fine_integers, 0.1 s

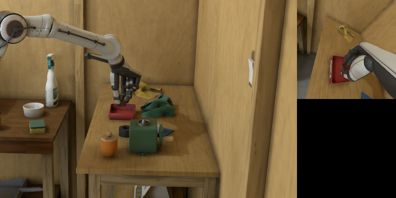R 683 382 74, 0 0 -100, 61 79 0, 29, tips 21 42 176, 34 92 178, 9 92 177, -14 61 79, -31 59 72. Camera 398 -1622 726, 19 93 -30, 98 -19 3
68339,38239,7374,10154,29720,36,2890,2126,4190,17629,3409,9238,17760,887,9181,17739,-1398,6126,7915,-3114,5942,7178

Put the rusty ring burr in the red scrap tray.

68372,38236,7065,10153,29722,40,1395,2312,6235,17040,3243,8209,17460,857,8260,17417,-1417,6164,7885,-3037,5882,7237
